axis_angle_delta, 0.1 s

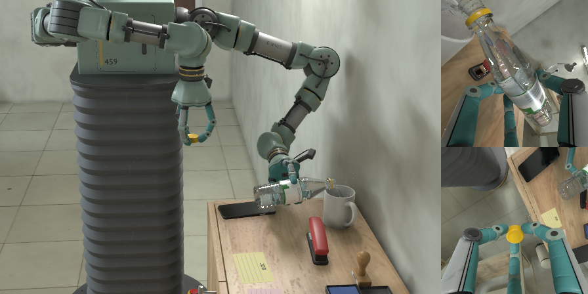R 419 175 261, 0 0 -100, 85 53 0, 26, tips 0 -21 145, 19 11 146, -18 11 146. L 423 433 99, 98 6 -18, 18 -3 98, 44, tips 0 46 147, 10 -19 142, -11 -20 142. Camera 1843 121 815, -92 8 -38, 8 100 1

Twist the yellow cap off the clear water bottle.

right position: 0.0 0.0 0.0; gripper: 1.1; thumb: 0.1 0.8 -0.4; index: -1.1 -0.7 -0.5; middle: 0.8 -0.4 -0.3
left position: 0.1 0.0 0.2; rotation: -0.91 -0.41 0.00 1.0; gripper: 2.9; thumb: 0.0 -1.9 -0.4; index: 0.4 1.1 0.0; middle: -0.4 1.1 0.0
